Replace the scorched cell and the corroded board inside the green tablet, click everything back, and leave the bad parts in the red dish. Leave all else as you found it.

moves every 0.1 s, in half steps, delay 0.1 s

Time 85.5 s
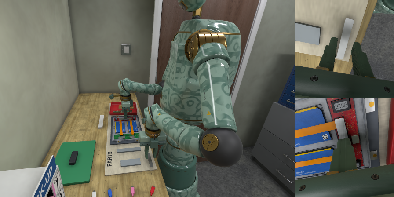C523 R473626466500600500479500598000e535583504 L512627387499600500598501520026e549556326

R500512500
R500514500
hold
hold
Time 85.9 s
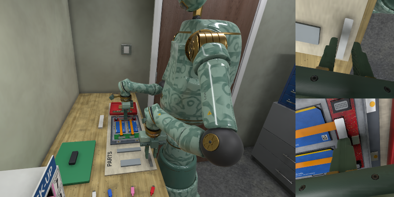C523 R473627466499600500479500598000e535583504 L513627387499600500598501520026e549556326

L498516500
R500508502 L498530498
R500496502 L498526498
R500484502 L498512500500500500482
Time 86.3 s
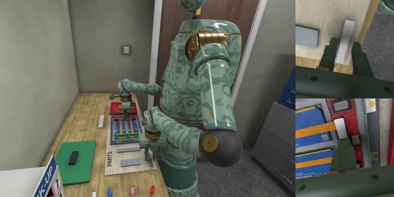C523 R473627466500600500479500598000e535583504 L512631387500600500598500520026e549558327

R500482500
hold
hold
R496498500500496500500 L500498500
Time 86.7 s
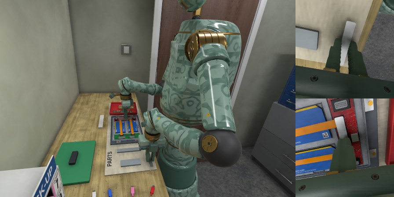C523 R473625466500600500479500598000e535583503 L512632387499600500598501520013e549558328

R482496503500480500500 L500486500
R464494505500458500536 L498474504500498500500
R444494506500438500500 L487474518500480500500
R432494508500422500500 L471478539500458500500
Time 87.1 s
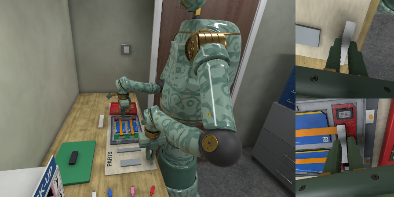C523 R468624467500600500460500592027e531582505 L512628388499600500598501521013e549557327

R426496511500416500500 L456480560500436500500
R426498511498414500500 L446478572500422500500
R426502509498414500500 L443480578500416500500
R426506509498414500500 L441484578500416500500e465564601
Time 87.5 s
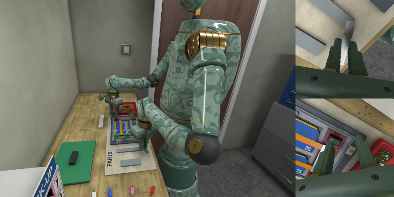C523 R451624469500600500411500546036e511572510 L501624402500600500572500569013e543571343

R426512509500414502500 L441490578500414500500
R430516506498418502500 L441494578500414502500
R442514504498432502500 L443498578500414502500
R456508503500450502500 L445500576500416502500
